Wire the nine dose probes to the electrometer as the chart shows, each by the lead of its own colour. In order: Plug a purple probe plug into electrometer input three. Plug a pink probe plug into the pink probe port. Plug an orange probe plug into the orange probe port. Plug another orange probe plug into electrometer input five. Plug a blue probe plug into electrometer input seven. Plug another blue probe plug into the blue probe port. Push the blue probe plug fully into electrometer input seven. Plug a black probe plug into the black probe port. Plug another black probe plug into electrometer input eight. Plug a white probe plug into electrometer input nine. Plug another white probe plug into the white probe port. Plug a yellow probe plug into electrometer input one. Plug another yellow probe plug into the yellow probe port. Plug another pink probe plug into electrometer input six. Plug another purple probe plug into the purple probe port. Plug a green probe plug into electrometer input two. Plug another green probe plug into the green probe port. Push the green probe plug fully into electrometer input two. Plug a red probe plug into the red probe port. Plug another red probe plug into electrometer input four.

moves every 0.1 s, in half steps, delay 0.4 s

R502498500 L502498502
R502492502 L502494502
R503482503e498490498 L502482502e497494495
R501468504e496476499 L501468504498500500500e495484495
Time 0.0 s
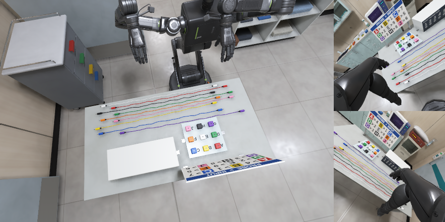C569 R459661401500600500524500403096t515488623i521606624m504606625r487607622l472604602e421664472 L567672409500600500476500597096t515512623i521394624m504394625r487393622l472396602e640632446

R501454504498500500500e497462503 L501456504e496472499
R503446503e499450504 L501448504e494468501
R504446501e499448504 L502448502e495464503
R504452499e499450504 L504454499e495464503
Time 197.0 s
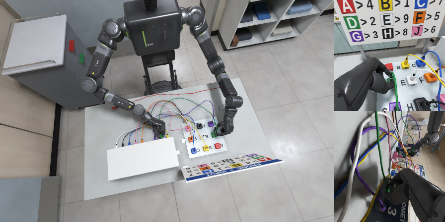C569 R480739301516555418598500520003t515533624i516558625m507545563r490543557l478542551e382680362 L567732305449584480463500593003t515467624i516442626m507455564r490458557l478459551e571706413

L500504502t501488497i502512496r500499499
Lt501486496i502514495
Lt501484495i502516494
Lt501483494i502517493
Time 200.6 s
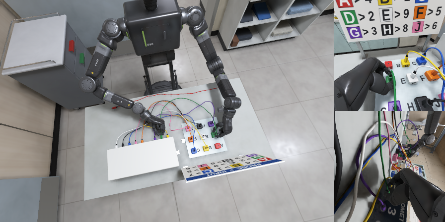C569 R479739305516554418598500520006t516532624i516562626m507545563r490543556l478542551e380681364 L566736305449584480463500593009t517469623i516434626m507456564r490458557l478459552e570707414

Rt500505500i501495500r500500502 Lm499500502r500500502
Rt500505500i500495500
Rt500505500i500495500 Lm500500502r500500502l501500502
Rt500505500i500494500 Lm500500502
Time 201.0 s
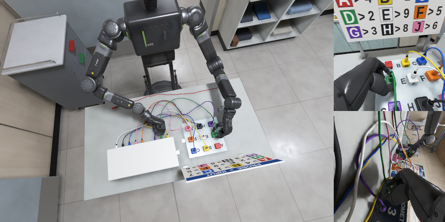C569 R479739305516555418598500520004t515533625i516560626m506543573r490540565l479539559e380681364 L566737304449584480463500593013t515472624i515433625m507456570r490459563l478461556e570707414

Rt500503499i500496499 Lm500500502r500501501
Rt501509497i502490497m500500499r500500498l500501499 Ll500500501
Rt501515495i502486495m501500497r500500497l501500497
R500498500i502485495
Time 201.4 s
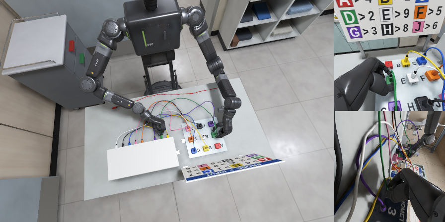C569 R479739305516555418598500520000t515537625i516556626m506543574r490541566l479539559e380681364 L566737305449584480463500593013t515472624i515433625m506457572r490459565l479461558e570707414

R501498496m500500497r500500497l501500497
R502496490m500500497r500500497l501500497
R501496484m500500497
R503494478m500500497r500500497l500500498
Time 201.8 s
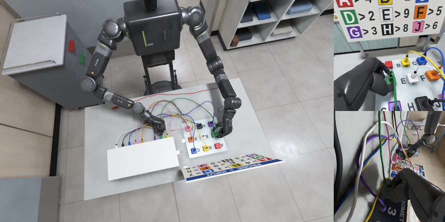C569 R479739305516555418598500520000t515538625i516554626m506543573r490541564l479539558e380681364 L567737305449584480463500593013t515472624i515433625m506457574r490460566l479461560e570707414

R501494474
R503494468m500500497r500501497l500501498
R503494468
R502492464
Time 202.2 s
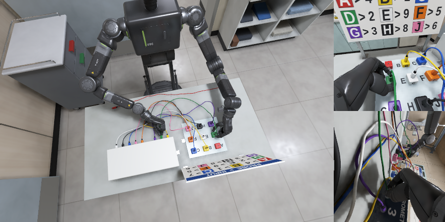C569 R479739304517555418598500520000t516538625i516554626m506543568r490540561l480539554e380681364 L566736305449584480463500593013t515472624i515433625m506457574r490460566l479461560e570707414

R500492459m500501498r499501498l500501499
R502494460
hold
hold
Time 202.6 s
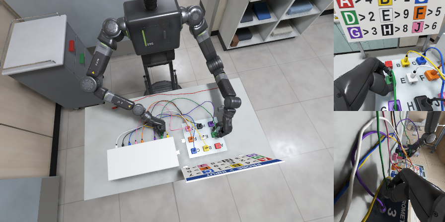C569 R480739303517556419598500521000t519537625i516553626m506543565r491541558l479540552e382680362 L566736305449584480463500593013t515472624i515433625m506457574r490460566l479461560e570707414

Ri502488495m500501499r500501499l500501499
hold
hold
hold
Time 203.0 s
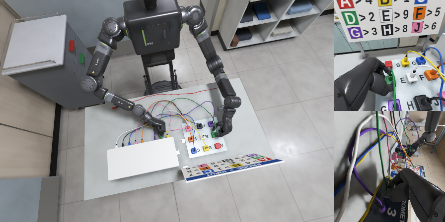C569 R480738302517556419598500521000t520536625i516552626m506544564r490542556l479541551e383679361 L566736305449584480463500593013t515472624i515433625m506457574r490460566l479461560e570707414

L501504494
L502506492
L502506490
hold
hold
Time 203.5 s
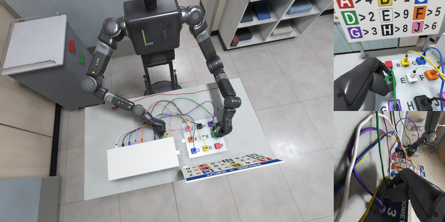C569 R480738302517556419598500521000t520536625i517552625m506545563r490543556l478542550e383679361 L566736305449584480463500593013t515472624i515433625m506457574r490460566l479461560e570707413

hold
R496496481t496515495i502491496r500500501l500500501
R492498500t494506497i500500499m500500502r500498502l501498502
R492500507t494496498i499510500m500499506r500498505l501498505 L501494496
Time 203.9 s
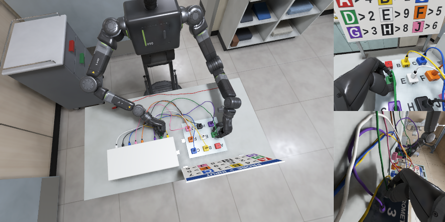C569 R480738302517556419598500521000t521536626i517551625m506545563r490543556l478542550e383679361 L566737304449584480463500593013t515472624i515433625m506457574r490460566l479461560e569707413

R493496513t495491499i498513500m500499506r500498509l501498507 L502486500
R494486519t496489500i498514500m500499508l500499506 L509478508
R494478527t499493500i499509500m500499506 L518472514500500498500
R491466535500506500500i500503500m500499504l500500502e481486504 L528464520502502492500
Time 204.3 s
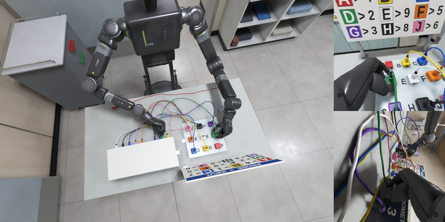C569 R480739302517555418598500520000t520537625i517553625m506545563r490542557l478541551e382680362 L567737304449584480463500593013t515472624i515433625m506457574r490460566l479461560e569707413

R485460542500514500500m500500502r500500501e478488510 L535458526505502485500
R473456552500524500500i500499500e472496519 L540456541507502475500
R459454557500530500500e468504526 L539456555509504467500
R447462558500534500500e465508529 L533462566512504464500
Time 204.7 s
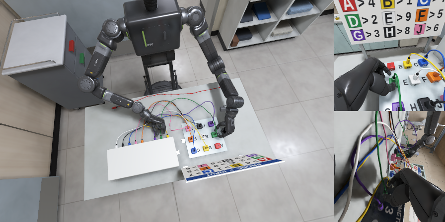C569 R479736305516555418598500520013t515527624i515567625m507544572r490540565l479539558e379680364 L569734305450584480463500593013t515472624i515433625m506457574r490460566l479461560e571706413

R440468553498536500500e470508528 L526468571512504464500
R435476548498536500500 L522478572511504466500
R431482545500536500500 L519484574511504466500
R430488541500536500500 L515488575511502466500
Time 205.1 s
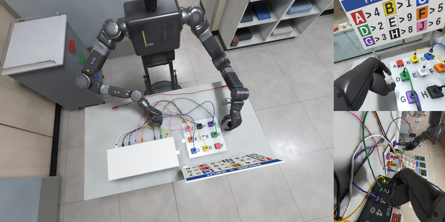C569 R471727317501555416600500501014t515527624i515567625m507544574r490540566l479539559e373679368 L579724315468594486465502594013t515472624i515433625m506457574r490460566l479461560e579703418

R431490539500536502500 L513490574512502464500
R431492537500534502500 L511494574512504464500
R431494535500534500500 L511496574511504466500
R430496532500536500500e486502518 L509500573513504466500
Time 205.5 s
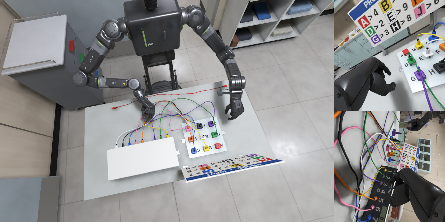C569 R456722327479555419597500475014t515527624i515567625m507544574r490540566l479539559e366680374 L585720331494600494468503595013t515472624i515433625m506457574r490460566l479461560e587700429

R430498532500536502500 L509500573513504466500e527470549
R430500530500536502500 L507502573512502464500
R428502530500536500500 L507504575512502464500
R427502528500536500500 L507508575511504466500
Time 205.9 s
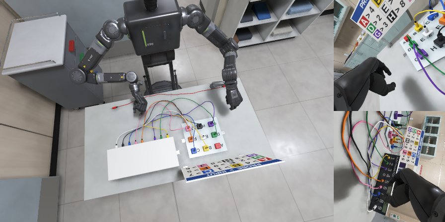C569 R443721335462555425589500454014t515527624i515567625m507544574r490540566l479539559e362682380 L588719345517599501471504596013t515472624i515433625m506457574r490460566l479461560e593697440

R425504527500534502500 L507510575511504466500
R424506529500534502500 L506512577512502464500
R422510529502536500500 L508516579514502464500
R423512527502536500500 L506518579513502466500
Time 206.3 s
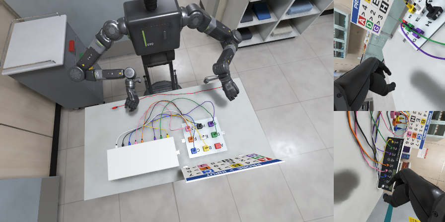C569 R425721343442555440572499430014t515527624i515567625m507544574r490540566l479539559e358682385 L591720363545589509474504597013t515472624i515433625m506457574r490460566l479461560e597691451

R425514525500532502500 L506520577511502466500
R432518521500528502500 L504524568510502470500
R446520515500524500500 L505526556509502475500
R465520509500516500500e493490505 L503524535505502485500
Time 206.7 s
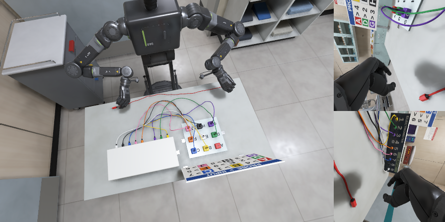C569 R410722349430555455554500416014t515527624i515567625m507544574r490540566l479539559e353680391 L593722378565575513477502597013t515472624i515433625m506457574r490460566l479461560e600684461

R481518504 L502522521504500491500
R492512500502502500500 L501512506
hold
R500498498500500500500 L500500498
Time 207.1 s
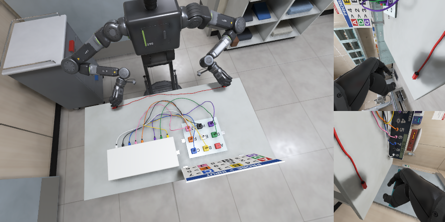C569 R394726355421554472534500406014t515527624i515567625m507544574r490540566l479539559e349676396 L595727395581557517480500598013t515472624i515433625m506457574r490460566l479461560e601680468

hold
hold
hold
R503500496 L500498500
R503502495
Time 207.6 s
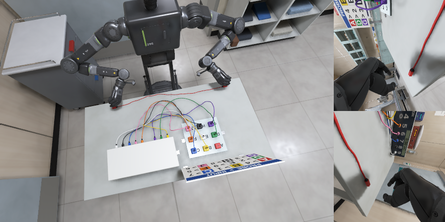C569 R392728356420554473532500405014t515527624i515567625m507544574r490540566l479539559e349675396 L595729396582554517479500598013t515472624i515433625m506457574r490460566l479461560e600681469

hold
R501500496 L500498498
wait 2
R500514498 L500514498500502500500
R500532498500502500500 L500532498
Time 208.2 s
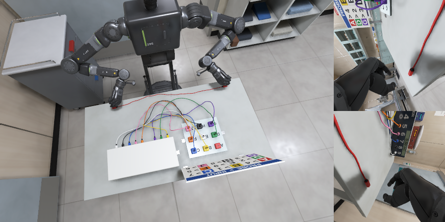C569 R393729355420554473532500405014t515527624i515567625m507544574r490540566l479539559e349676396 L595729397582554517479500598013t515472624i515433625m506457574r490460566l479461560e601680469

R498548498 L500548498500502500500
R500554498500502500500 L498556498
R500552498 L500554500500502500500e487524501
R500546498 L500546500
R500538498 L500536498
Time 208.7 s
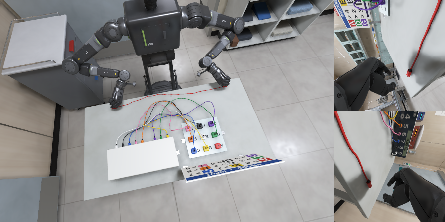C569 R393731355420554473532500405014t515527624i515567625m507544574r490540566l479539559e350677396 L595731397582554517480500598013t515472624i515433625m506457574r490460566l479461560e600682470

R500528498t500501500i500499500 L499526496t500499501i500503500
R500520500t500504500i500496500 L500520498t500497500i500505500
R500512498 L500514498t500496500i500505500
R500508498i500496500 L500508498t500495500i500506500
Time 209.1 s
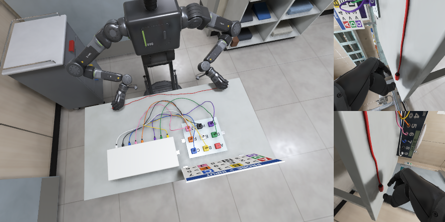C569 R393743355420554474531500405014t515527624i515567625m507544574r490540566l479539559e352683396 L595743397582554516481500598013t515472624i515433625m506457574r490460566l479461560e597687470

Rt501503500i501496500 L500508500i501506500
Rt501503500i501496500 Lt501496500i501507500
Rt501503500i501495500 Lt501495500i501508499
R498508500t501504501i501494500 Lt501495500i502510499
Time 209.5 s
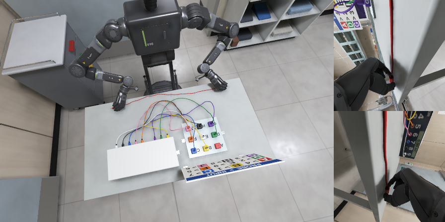C569 R393747355420554474531499405010t514529624i515565625m507544574r490540566l479539559e353685396 L595747396583554515481501598009t514471624i515436626m506457574r490460566l479461560e595690470

R498508500i501493500 L502510502t501496499i501508498
Rt501504500i501493499 Lt501491497i502513496m500500498r500499498l500499498
Rt501503499i501494498 Lt502485495i503518493m500500497r500500497l501500497
Rt502509497i502489496m500500498r500500498l500500499 Lt502486495
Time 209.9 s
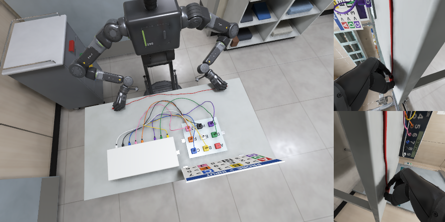C569 R393747355420554473531499405007t514532624i515563626m507544574r490540566l479539559e354685396 L595747396583554515481501598005t514467625i515439627m506457574r490460566l479461560e595690470

Rt502514495i503485494m500500497r500500497l501500497 Lt502485495i504520493m500500497r500500497l501499497
Rt503516495i503484495 Lm500500497r500500497l501499497
R500502500t502516494i503483494m500500497r500500497 L499504504t502484495i504521492m500500497
R500490500m500500497r500500497l501501498 L500490502i504522492m500500497r500500497l500500498
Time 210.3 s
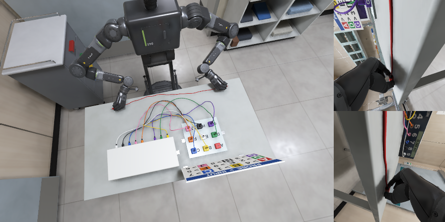C569 R393747355420554473531498405004t514533625i515561626m507544574r490540566l479539559e354686396 L595747396583554515482502598002t514466624i515440627m506456572r490460564l479461558e595690470

R501472494504498499500i503482493m500500497l501501498 L502472492503500507500m500500497l500500498
R505454485502490500500t501513496i503485495m500500497r500500497l500500498 L505448475499500512500t502483494i501521492m500500497r500499497l500500498
R514446474500480500500t500508498i502490497m500500497r500500497l500500498e483458492 L508434453495498522500t503488496i497514494m500500497l500499498
R523444460500472500500t500507499i501492498m500500497l500500498 L509432430492496529500t505492498i496509497m500500497r500499498
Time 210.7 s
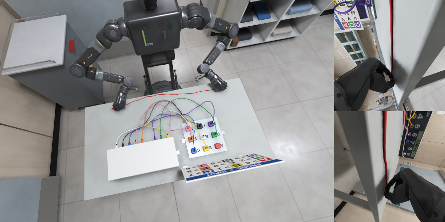C569 R393747355420554473531499405002t515535624i515560626m507544571r490540563l479539557e354685396 L595747396583554515481502598002t515465624i516440627m506456569r490460561l479460555e595690470

R533450452500468500500t500508498m500500497r500501498l500501498 L508440414491496533500i501509497m500499498r500499499
R541458449500466500500t500509497 L504446403488496536500t502489497i501508498r500498499e508502455
R547468451500464500500t500511496i502490496m500501498l500501499 L502456402488496538500t500489497
R551476453500464500500t500512496i502488496m500501498r500501499l500501499 L502464402488496536500t500487496i501510496
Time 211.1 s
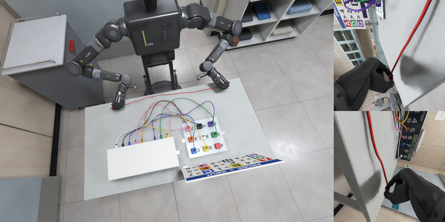C569 R394741353422554470536500407002t515535624i516559626m507544568r490540560l479540554e351680395 L596740393579559515481501598001t512466624i518443626m506456566r490460558l479460553e599684468

R554482456500464500500t500514496i502486495 L500468402488498536500t500486496i502513496l500499500
R556488459500464498500t501515495i503485495 L498472403488498536500t500485495i502514495
R557492461500464498500t501517494i503483493r499501499 L495476405488496536500t501483494i503516494l500499499
R557496463500462500500i503483494 L493480405488496538500t501482494i503518493
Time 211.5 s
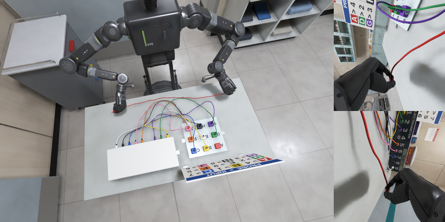C569 R403730341432554450559500419003t515534624i516559626m507545564r490541558l479541552e349673394 L596727372559580512477503597003t517467625i516442627m506455563r490458557l479459552e600685459

R558498465500464500500r499501499 L491482408488498536500i503518493m500500499r499500499
R558500465500464498500r500501499 L489486408488498536500
R558504467500464498500 L487488407488496536500
R560506468500464500500 L483490406488496536500
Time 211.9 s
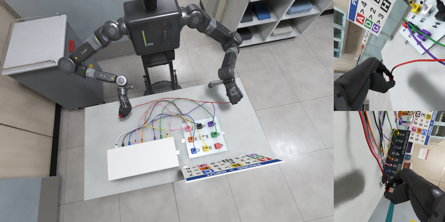C569 R416727331448554434578500438002t515535624i517558626m507545563r490541557l478541551e349672392 L595722351535594506474504596002t516466625i516443626m506455563r490457557l478458551e597692445

R560508468500464500500e518502473 L480492408488496536500
R560512466500464498500e521500470 L477496407488496536500
R558514465500464498500 L474502409489496534500
R558518465500464500500 L468508409489496534500
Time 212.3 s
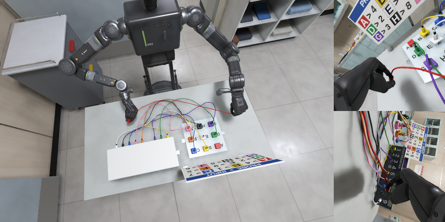C569 R429728323467554423592500461002t515535624i516558626m507545563r490543556l478541551e351672388 L592719330507600499470503595002t516466625i516443626m506455563r490457556l478458551e591695428

R557522461500464500500 L464514411488494536500
R554526456500464498500 L457524413486494536500t500482494
R542524454500468498500 L456534427490496530500
R532522454500474500500 L458542446491496525500
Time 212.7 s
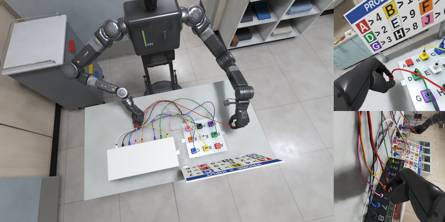C569 R443730315489555417599500487002t515535624i516558626m507545563r490543556l478541551e356673382 L585718309480598491467502595002t516466625i516443626m506455563r490457556l478458551e582695412

R520514461500482500500 L470542469492496517500
R512506470t500511497i502488496 L482538488496498507500
R506502481t500507498i501492497 L492524498t499487496i502513496r500499500
L498510502t499491497i502509497
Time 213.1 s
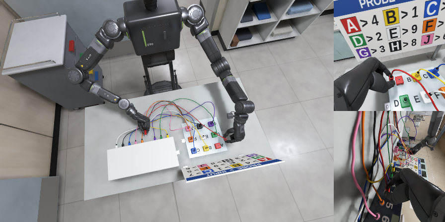C569 R454735307508555417600500509002t515535624i516558626m507545563r490543556l478541551e364675374 L577722292458589484464500593002t516466625i516443626m506455563r490457556l478458551e571692397

R500498500m500500501 Lm500500501
Rr500500501 Lr500500501l500501501
Lt501490497i501509497
hold
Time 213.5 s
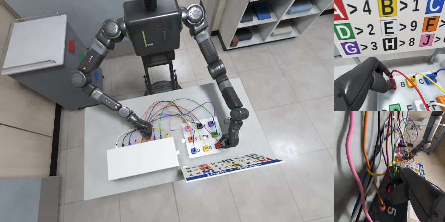C569 R458738299517555418598500520002t515535624i517558626m507545563r490543556l478541551e369675369 L571730286449584480463500593002t516466625i516443626m506455563r490457556l478458551e566692394

hold
R499498504 L501496506
L500494508
R499496504
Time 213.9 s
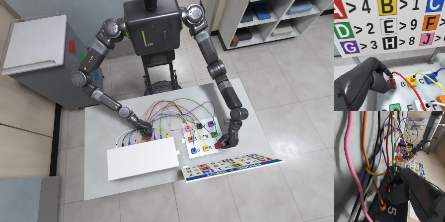C569 R458739298517555418598500520003t515534624i516559626m507545564r490543557l478541551e369675369 L570731286450584480463500593003t514467625i516443626m506455563r490457557l478459551e566692394

hold
R500498502 L500498502
hold
R502498500 Lt502489497l501500500
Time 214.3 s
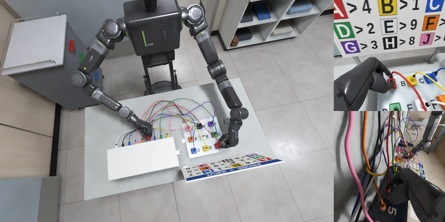C569 R458739298517555418598500520003t515534624i516559626m507545564r490543557l478541551e369675369 L571731286450584480463500593003t514466625i516442626m506455563r490457557l478459552e567693394

R503498496t500509497 L498502502i501510497
R504498493r500500499 L498504502r500500499
R504498491m500500499 L500508502
R504496491 L500508502
R502496492 L500508502
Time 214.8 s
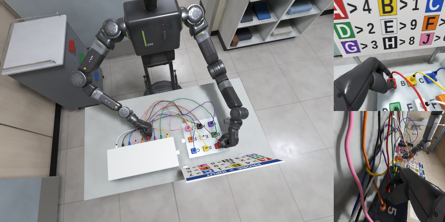C569 R458739298516555418598500520003t515534624i516559626m507545564r490543557l478541551e369675369 L571731286450584480463500593003t514466624i516442626m506455563r490457557l478459552e567693395

R501496494
L501506504t501487496i502512496m500500499
Rt499509497i501490497 Lt501485495i503514495
Rt499511496i501488496 Lt501483494i503516494
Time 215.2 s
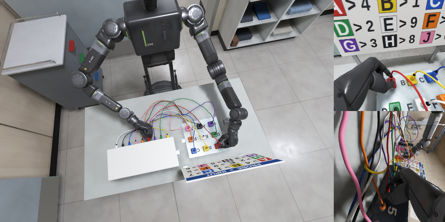C569 R459739296516555418598500520003t515534624i516559626m507545563r490542556l478541551e370675368 L570733286450584480463500593003t515466625i516442626m506455563r490457556l478459551e566693394

Rt499513496i502486496 Lt501482494i503518494
R502498492t500517495i503483494 L502506502t501478492i503521492
R501496484t500519493i503481492 L501508504i503522491l500499499
R500494480t501520493i504480492r500501499 L499510504
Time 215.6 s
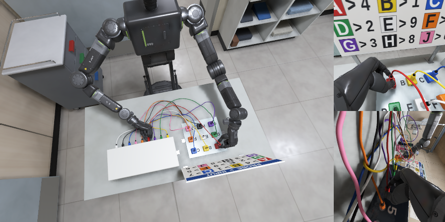C569 R459738296517555418598500520003t515535624i516559626m507545563r490542556l478541551e370675368 L570733286449584480463500593002t516466624i516442626m506455563r490457556l478459551e566693394

Rt500520493 Lt503481493i497520491
Rt499519493 Lt506479492i502522490
L502504502i504521491
hold
